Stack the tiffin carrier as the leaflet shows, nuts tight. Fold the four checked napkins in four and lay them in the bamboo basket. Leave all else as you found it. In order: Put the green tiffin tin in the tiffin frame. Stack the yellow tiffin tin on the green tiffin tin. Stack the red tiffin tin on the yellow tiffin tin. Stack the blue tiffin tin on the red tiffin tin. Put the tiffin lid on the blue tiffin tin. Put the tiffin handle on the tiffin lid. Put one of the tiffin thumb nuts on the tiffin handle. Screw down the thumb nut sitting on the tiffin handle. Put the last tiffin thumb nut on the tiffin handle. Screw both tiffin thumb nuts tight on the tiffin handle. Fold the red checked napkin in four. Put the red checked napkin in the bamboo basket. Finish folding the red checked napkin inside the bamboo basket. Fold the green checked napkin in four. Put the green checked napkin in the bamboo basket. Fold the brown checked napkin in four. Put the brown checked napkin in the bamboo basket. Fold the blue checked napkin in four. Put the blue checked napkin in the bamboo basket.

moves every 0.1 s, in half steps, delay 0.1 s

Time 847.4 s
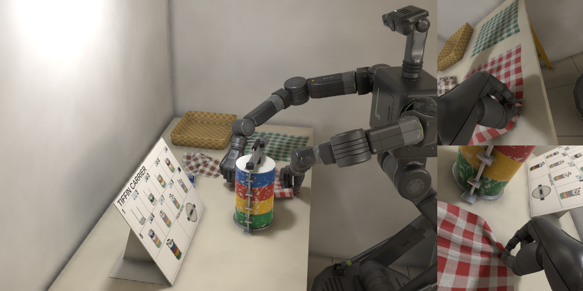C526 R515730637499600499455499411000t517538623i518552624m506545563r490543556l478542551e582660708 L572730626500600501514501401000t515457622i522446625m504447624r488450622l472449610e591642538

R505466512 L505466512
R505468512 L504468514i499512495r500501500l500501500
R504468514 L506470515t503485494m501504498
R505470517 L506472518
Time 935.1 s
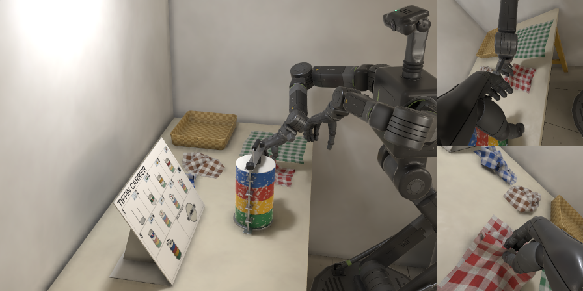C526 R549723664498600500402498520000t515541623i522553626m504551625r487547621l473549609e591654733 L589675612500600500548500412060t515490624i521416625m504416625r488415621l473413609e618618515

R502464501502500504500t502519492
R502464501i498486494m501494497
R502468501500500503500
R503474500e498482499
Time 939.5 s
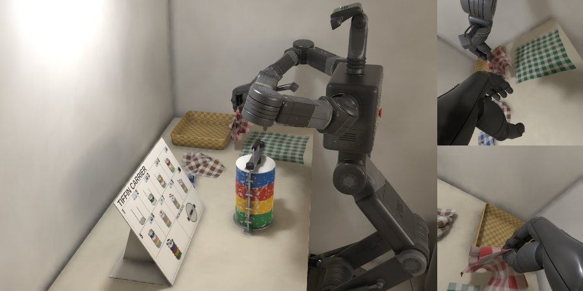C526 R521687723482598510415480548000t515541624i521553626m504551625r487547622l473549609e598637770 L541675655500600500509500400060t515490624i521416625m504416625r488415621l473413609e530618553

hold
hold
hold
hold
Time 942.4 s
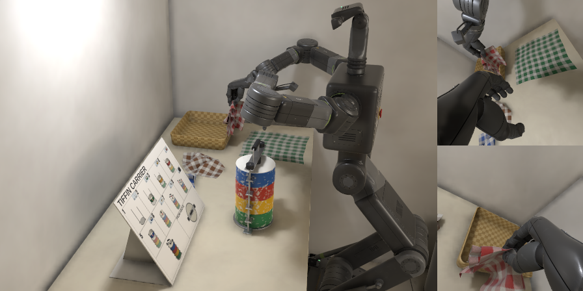C526 R514683732480597511414477546000t515541624i521553626m504551625r487547622l473549609e602637772 L542675654500600500509500400060t515490624i521416625m504416625r488415621l473413609e530618553

R463490552502498504500e509498505
R464492551503498505500e507500504
R464496551503498505500e507502504
R463496552502498507500
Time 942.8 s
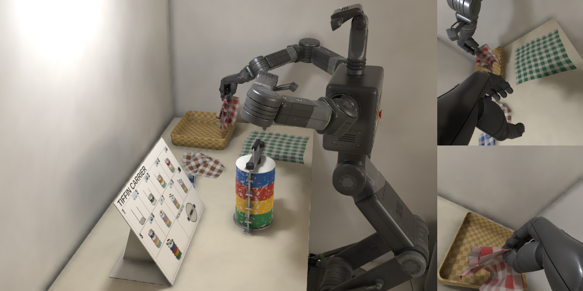C526 R507682742477597512414474544000t515541624i521553626m504551625r487547622l473549609e604637772 L542675654500600500509500400060t515490624i521416625m504416625r488415621l473413609e530618553

R463504555502498504500
R464504556502498504500
R463500555502498504500
R463504555502496504500
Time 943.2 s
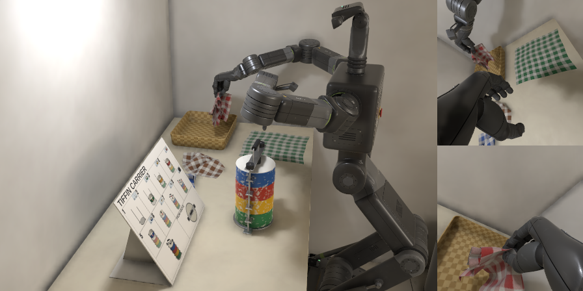C526 R499682753474596513414471542000t515541624i521553626m504551625r487547622l473549609e603638772 L542675654500600500509500400060t515490624i521416625m504416625r488415621l473413609e530618553

R463504552501496506500
R463504552502498507500
R462504549503498505500
R461506548503498505500e479502491
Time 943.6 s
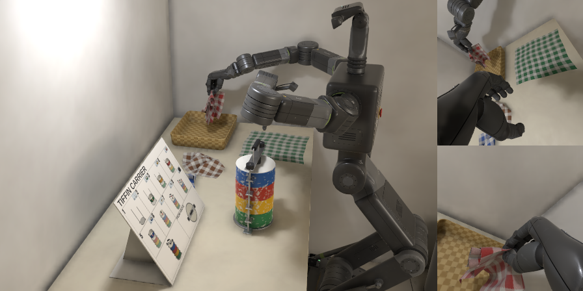C526 R491684764471595513414468540000t515541624i521553626m504551625r487547622l473549609e601640771 L542675655500600500509500400060t515490624i521416625m504416625r488415621l473413609e530618553

R460508542502498504500
R460510540
R458512535500500503500
R458522533
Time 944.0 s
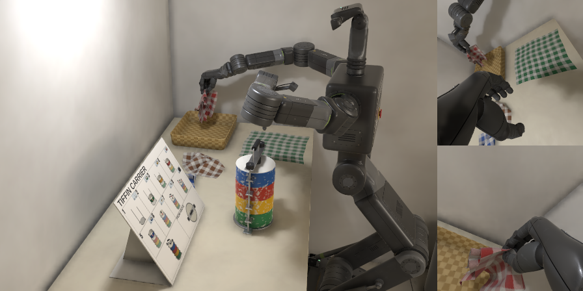C526 R482686773469594514414467539000t515541624i521553626m504551625r487547622l473549609e595642768 L542675655500600500509500400060t515490624i521416625m504416625r488415621l473413609e530618553

R456530529
R454536527502500501500
R456538526
R465534518
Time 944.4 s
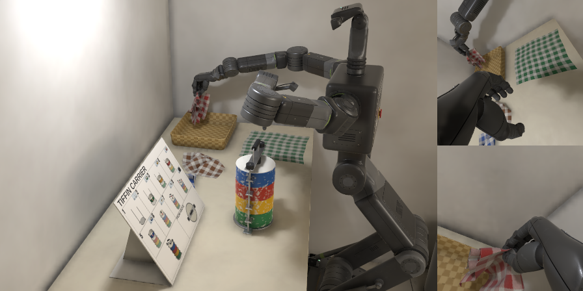C526 R473693779469594514414466539000t515541624i521553626m504551625r487547622l473549609e587646762 L542675654500600500509500400060t515490624i521416625m504416625r488415621l473413609e530618553

R476524511
R488510505
hold
hold
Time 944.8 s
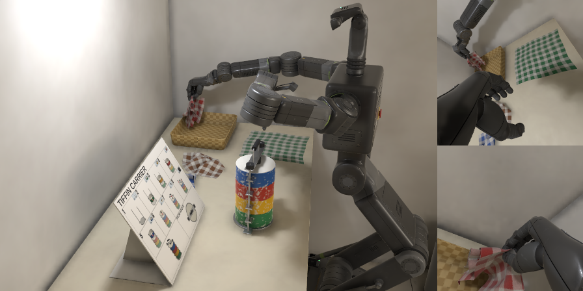C526 R468697781469594514414466538000t515541624i521553626m504551625r487547622l473549609e582649759 L542675654500600500509500400060t515490624i521416625m504416625r488415621l473413609e530618553

R504498498
hold
hold
hold
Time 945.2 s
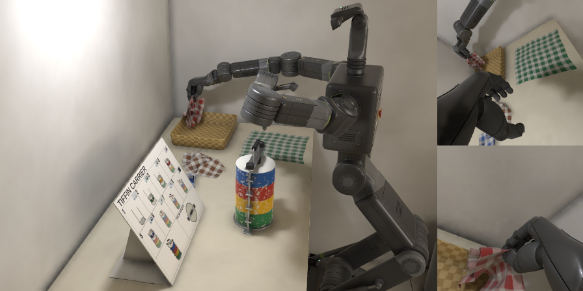C526 R469697781469594514414466539000t515541624i521553626m504551625r487547622l473549609e583649759 L542675654500600500509500400060t515490624i521416625m504416625r488415621l473413609e530618553

hold
hold
hold
hold
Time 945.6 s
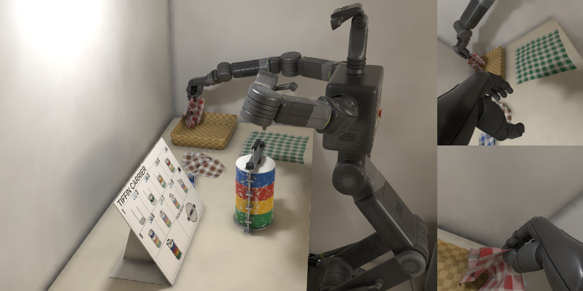C526 R469697781469594514414466539000t515541624i521553626m504551625r487547622l473549609e583649759 L542675654500600500509500400060t515490624i521416625m504416625r488415621l473413609e530618553

hold
Rt499498501i500503501m500504500r500504500l500504500
hold
Rm500505500r500504500
Ri500503500m500505500r501504500l500504500
Rm500505500r501504500l500504500
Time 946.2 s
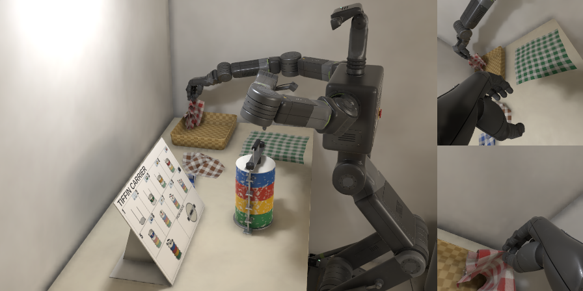C526 R469697781469594514414466539001t514539624i521556627m504556625r487551622l473553609e583649759 L542675654500600500509500400060t515490624i521416625m504416625r488415621l473413609e530618553

Ri500501500m500505500r501504500l500504500
Ri500497499m500504500r500504500l500504500
Rr500504500l500504500
Ri500498499r500504500l500505500
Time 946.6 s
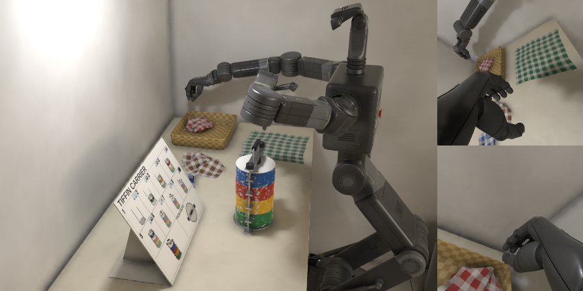C526 R469697781469594514414466539004t514539625i521556626m504561625r488556622l473558609e583649759 L542675654500600500509500400060t515490624i521416625m504416625r488415621l473413609e530618553

Ri500499499r500504500l500505500
Ri500499499r500504499l500505500
Ri500498499r499504500l500505500
Rr499505500l500504500
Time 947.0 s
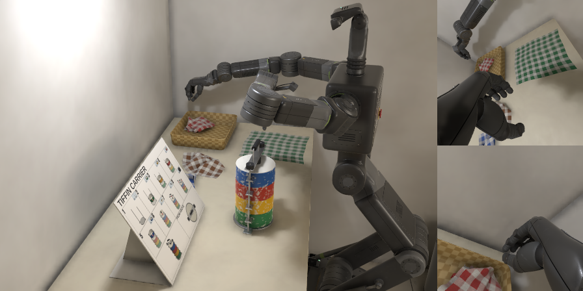C526 R469697781469594514414466539003t514539625i521553625m504562625r488561621l473565609e583649759 L542675654500600500509500400060t515490624i521416625m504416625r488415621l473413609e530618553

Rt500499500i500502500
Rt499488502i499515504m500493494r500498498l500500499
Rt500471503i498528505m501482476r501482484l503488495
Rt501459500i497542500m502481459r502474465l506474479
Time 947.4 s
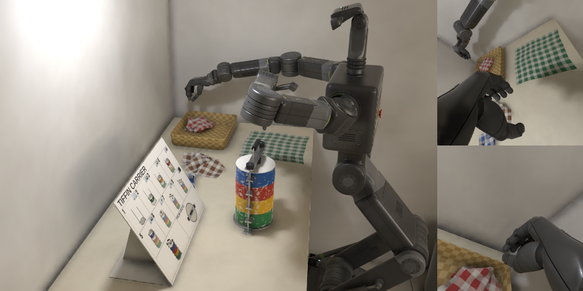C526 R469697781469594514414466539011t513533626i521561627m504558622r487562620l473566609e583649759 L542675654500600500509500400060t515490624i521416625m504416625r488415621l473413609e530618553

Rt502466498i495539495m502490459r503480455l507473462
Rt501474495r501494465l503484459
Rm500501489r500501479l501496474
Rt500492498m500501496r500501494l500501490
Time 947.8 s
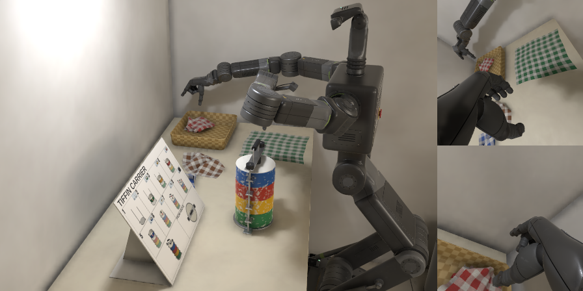C526 R469697781469594514414466539064t515493624i516601625m506543577r490539573l479537567e583649759 L542675654500600500509500400060t515490624i521416625m504416625r488415621l473413609e530618553

Rm500500498r500500498l501500498
Rr500500498l501500498
hold
hold
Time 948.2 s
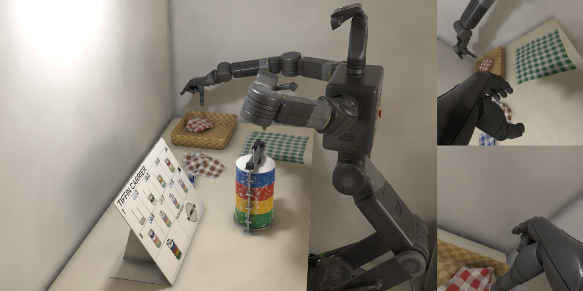C526 R469697781469594514414466539070t515488623i515603625m506543574r490540567l479538561e583649759 L542675654500600500509500400060t515490624i521416625m504416625r488415621l473413609e530618553

Rr500501499l500501499
R505500497498500499500t500505502i500494501l499501499
R511504493498504496500t500511502i500489501
R520512488495508493500t500511501i500489500e505492504
R528518484495512491500t500512501
